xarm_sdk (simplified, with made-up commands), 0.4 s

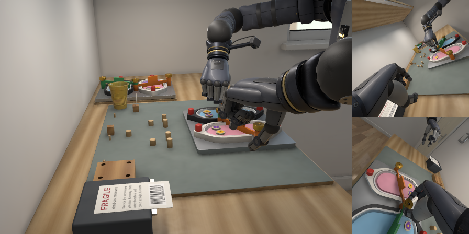R 479 9 73, 1 -1 -100, 28 96 0, 13, tips 16 27 124, 15 64 126, 7 45 63, -10 43 56, -22 42 51. L 525 367 147, 19 -36 -91, -42 81 -41, 22, tips 15 -21 124, 15 -72 125, 6 -43 74, -10 -40 66, -22 -39 59. Base. Camera 683 868 360, -8 -94 -33, -99 10 -3
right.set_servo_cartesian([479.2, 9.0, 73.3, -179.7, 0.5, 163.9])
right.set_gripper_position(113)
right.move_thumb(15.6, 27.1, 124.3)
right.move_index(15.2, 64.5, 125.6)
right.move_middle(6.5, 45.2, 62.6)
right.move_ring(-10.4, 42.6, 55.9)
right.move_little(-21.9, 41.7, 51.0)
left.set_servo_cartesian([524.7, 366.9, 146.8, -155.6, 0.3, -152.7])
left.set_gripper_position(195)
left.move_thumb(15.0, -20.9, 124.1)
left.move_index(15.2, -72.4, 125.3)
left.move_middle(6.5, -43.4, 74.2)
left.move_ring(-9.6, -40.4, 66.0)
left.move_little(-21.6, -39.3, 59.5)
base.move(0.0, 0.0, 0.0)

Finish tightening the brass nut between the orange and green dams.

right.set_servo_cartesian([479.0, 8.9, 73.0, -179.9, 0.1, 123.5])
right.set_gripper_position(0)
right.move_thumb(16.0, 39.0, 121.3)
right.move_index(17.2, 50.4, 121.5)
right.move_middle(6.5, 44.6, 62.6)
right.move_ring(-10.6, 42.8, 55.6)
right.move_little(-21.2, 40.8, 51.6)
left.set_servo_cartesian([524.9, 366.8, 146.8, -155.7, 0.3, -152.7])
left.set_gripper_position(194)
left.move_thumb(15.1, -20.3, 124.3)
left.move_index(15.9, -72.6, 125.5)
left.move_middle(6.4, -43.5, 74.4)
left.move_ring(-9.7, -40.3, 65.6)
left.move_little(-21.4, -39.3, 59.5)
